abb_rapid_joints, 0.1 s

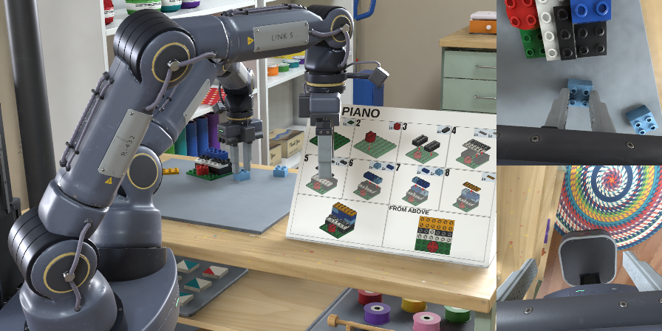R joints -37 39 5 65 -18 90 43, 440 41 257, 0 0 -100, 0 -100 0, 110. L joints 48 37 -45 65 23 67 45, 194 725 41, 0 0 -100, 74 67 0, 25. Torso joints 430. Base. Camera 494 -1295 642, -13 95 -28, 99 13 -3
T_ROB_R: MoveAbsJ [-36.5,38.8,4.9,65.0,-17.6,90.4,43.0], vmax, fine, tool0;
T_ROB_R: g_MoveTo 110.0;
T_ROB_L: MoveAbsJ [47.9,37.2,-44.8,65.0,23.4,67.0,45.2], vmax, fine, tool0;
T_ROB_L: g_MoveTo 24.5;
Set_torso [430.3];
Set_base [0.0,0.0,0.0];

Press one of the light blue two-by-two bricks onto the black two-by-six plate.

T_ROB_L: MoveAbsJ [48.3,35.3,-45.6,61.4,22.5,72.0,46.5], vmax, fine, tool0;
T_ROB_L: g_MoveTo 0.0;
